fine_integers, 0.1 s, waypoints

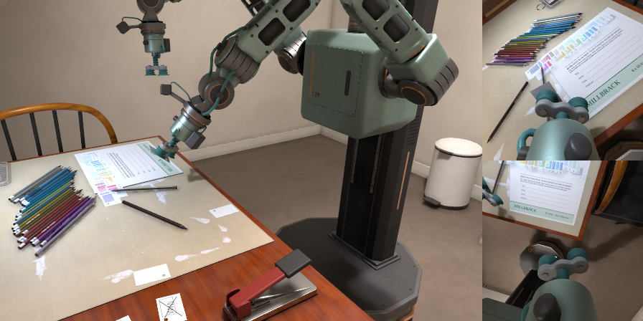R 572 -220 192, 4 13 -99, 47 -88 -10, 40. L 658 32 60, 62 -21 -75, -67 -64 -37, 0. Camera 894 777 381, -47 -79 -40, -86 51 0
57240,-22015,19229,-29304,-7321,-1115,4000,65770,3209,6039,-25485,12819,-10593,0

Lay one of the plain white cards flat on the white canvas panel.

57232,-22049,19219,-29304,-7322,-1111,4000,65298,-3489,5039,-27639,12855,-8284,0
